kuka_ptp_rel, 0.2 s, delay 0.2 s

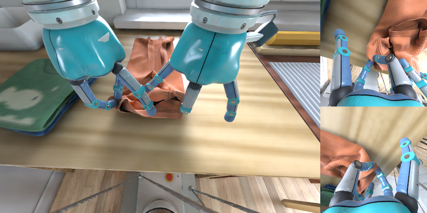R joints 67 29 -76 123 70 -89 -53, 273 -50 65, -6 6 -100, -92 37 7, 1, tips 0 -5 120, 76 0 122, 0 9 121, -83 0 119. L joints 77 37 -87 126 -105 77 83, 281 86 65, -7 -5 -100, 92 -38 -4, 1, tips 0 6 121, 81 0 120, 0 -8 120, -76 0 121. Torso joints 399. Base. Head 0 56. Camera 148 0 238, 56 0 -83, 0 -100 0

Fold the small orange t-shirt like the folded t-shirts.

R: PTP_REL {A1 0.95, A2 1.03, A3 1.45, A4 -0.36, A5 1.38, A6 0.00, A7 -1.34}
R: GRIP(0.0)
L: PTP_REL {A1 0.86, A2 1.10, A3 1.43, A4 -0.93, A5 2.11, A6 -0.03, A7 -2.17}
L: GRIP(0.0)
